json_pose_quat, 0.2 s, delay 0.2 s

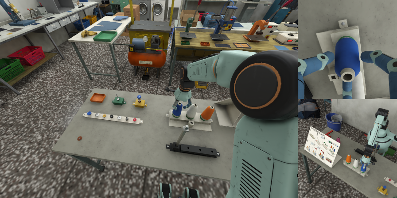R 499 98 932, 2 -1 -100, 77 -64 2, 51, tips 0 -33 147, 29 17 147, -29 17 147. Base. Camera 52 222 1483, 65 10 -76, 15 -99 0
{"arm": {"position": [0.499, 0.098, 0.932], "rotation": [0.010, 0.906, 0.423, 0.005], "gripper": 0.051, "thumb": [0.000, -0.033, 0.147], "index": [0.029, 0.017, 0.147], "middle": [-0.029, 0.017, 0.147]}, "base": [0.000, 0.000, 0.000]}

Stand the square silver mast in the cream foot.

{"arm": {"position": [0.497, 0.097, 0.971], "rotation": [0.009, 0.897, 0.443, 0.002], "gripper": 0.046, "thumb": [0.000, -0.031, 0.147], "index": [0.027, 0.016, 0.147], "middle": [-0.027, 0.016, 0.147]}}
